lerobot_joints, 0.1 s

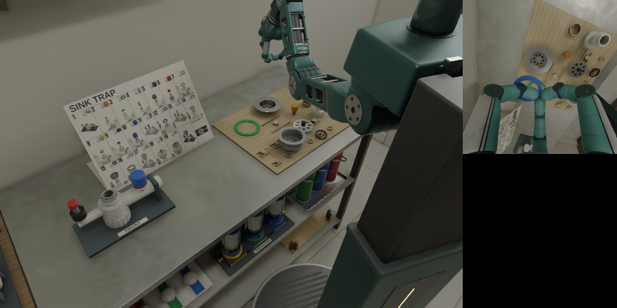R joints 3 62 79 10 -102 170, 658 -11 233, 0 0 -100, -98 -22 0, 5, tips 0 -12 136, 10 6 135, -9 5 135. Torso joints 576. Base. Camera -357 427 783, 71 -19 -68, -28 -96 -2
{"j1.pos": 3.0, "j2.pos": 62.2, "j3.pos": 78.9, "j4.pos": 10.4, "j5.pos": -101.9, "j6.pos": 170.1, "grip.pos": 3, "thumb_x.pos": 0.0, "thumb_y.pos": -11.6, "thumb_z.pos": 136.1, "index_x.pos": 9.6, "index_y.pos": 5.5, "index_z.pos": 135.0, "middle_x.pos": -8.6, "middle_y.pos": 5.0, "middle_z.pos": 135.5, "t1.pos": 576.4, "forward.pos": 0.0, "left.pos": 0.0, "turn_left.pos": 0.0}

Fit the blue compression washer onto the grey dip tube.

{"j1.pos": 2.9, "j2.pos": 62.1, "j3.pos": 79.0, "j4.pos": 10.3, "j5.pos": -102.0, "j6.pos": 170.1, "grip.pos": 0, "thumb_x.pos": 0.0, "thumb_y.pos": -7.4, "thumb_z.pos": 132.3, "index_x.pos": 8.8, "index_y.pos": 4.7, "index_z.pos": 134.1, "middle_x.pos": -7.7, "middle_y.pos": 1.0, "middle_z.pos": 134.4, "t1.pos": 576.4, "forward.pos": 0.0, "left.pos": 0.0, "turn_left.pos": 5.7}
